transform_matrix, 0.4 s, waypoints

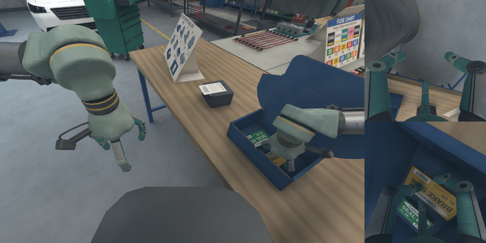R 390 -348 20, 20 -36 -91, -43 81 -41, 39, tips 0 -15 141, 32 8 145, -33 9 145. L 329 152 150, 0 0 -100, 17 98 0, 90, tips 0 53 146, 46 -26 147, -46 -26 147. Base. Head 0 46. Camera 105 0 489, 69 0 -72, 0 -100 0
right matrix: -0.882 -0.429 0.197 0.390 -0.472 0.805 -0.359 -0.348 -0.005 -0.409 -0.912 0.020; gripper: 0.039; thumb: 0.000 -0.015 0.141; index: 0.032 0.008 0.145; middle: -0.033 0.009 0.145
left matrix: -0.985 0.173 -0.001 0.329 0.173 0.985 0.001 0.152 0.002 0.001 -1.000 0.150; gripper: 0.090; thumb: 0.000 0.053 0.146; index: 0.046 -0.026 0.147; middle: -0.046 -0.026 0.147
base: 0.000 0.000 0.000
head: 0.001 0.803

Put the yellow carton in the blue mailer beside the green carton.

right matrix: -0.882 -0.428 0.198 0.391 -0.471 0.806 -0.358 -0.349 -0.006 -0.409 -0.912 0.021; gripper: 0.079; thumb: 0.000 -0.047 0.147; index: 0.043 0.024 0.146; middle: -0.043 0.024 0.146
left matrix: -0.985 0.173 -0.002 0.329 0.173 0.985 0.002 0.152 0.002 0.001 -1.000 0.150; thumb: 0.000 0.053 0.147; index: 0.046 -0.026 0.146
